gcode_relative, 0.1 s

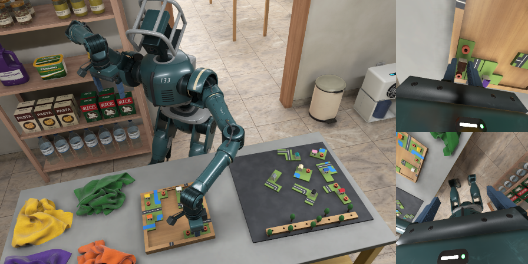R 350 -42 405, 0 0 -100, 0 -100 0, 110. L 558 444 42, 0 0 -100, -75 -66 0, 25. Base. Camera 1008 798 1090, -60 -40 -69, -49 87 -8

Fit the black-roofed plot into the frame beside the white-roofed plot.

T2 G91 G1 X-1.2 Y1.0 Z9.9
